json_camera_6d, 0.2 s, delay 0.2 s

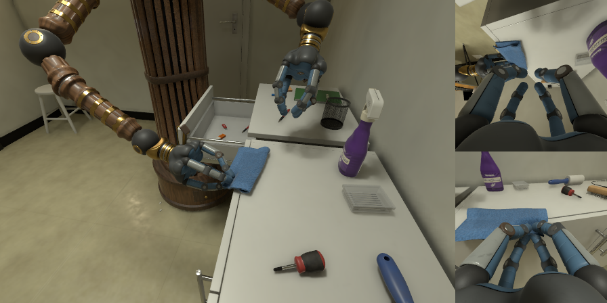R -1 76 616, 90 38 -23, -40 91 -7, 2, tips 0 -11 179, 14 1 180, -2 11 181, -16 2 180. L 181 -122 635, -29 96 -1, 88 27 39, 28, tips 0 24 179, 24 0 179, 0 -23 179, -24 0 179. Camera 1223, -1 -81 -59
{"right": {"position": [-0.001, 0.076, 0.616], "rotation": [-0.188, -0.156, -0.970, -0.401, 0.914, -0.069], "gripper": 0.002, "thumb": [0.000, -0.011, 0.179], "index": [0.014, 0.001, 0.180], "middle": [-0.002, 0.011, 0.181], "ring": [-0.016, 0.002, 0.180]}, "left": {"position": [0.181, -0.122, 0.635], "rotation": [-0.373, -0.107, 0.922, 0.881, 0.270, 0.388], "gripper": 0.028, "thumb": [0.000, 0.024, 0.179], "index": [0.024, 0.000, 0.179], "middle": [0.000, -0.023, 0.179], "ring": [-0.024, 0.000, 0.179]}}

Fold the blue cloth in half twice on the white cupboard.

{"right": {"position": [0.002, 0.075, 0.613], "rotation": [-0.187, -0.156, -0.970, -0.401, 0.913, -0.070], "gripper": 0.000, "thumb": [0.000, 0.020, 0.156], "index": [-0.033, 0.000, 0.142], "middle": [0.000, -0.035, 0.140], "ring": [0.029, 0.000, 0.142]}, "left": {"position": [0.181, -0.122, 0.635], "rotation": [-0.373, -0.107, 0.922, 0.881, 0.271, 0.388], "gripper": 0.028, "thumb": [0.000, 0.025, 0.179], "index": [0.024, 0.001, 0.179], "middle": [0.000, -0.024, 0.179], "ring": [-0.023, 0.000, 0.179]}}
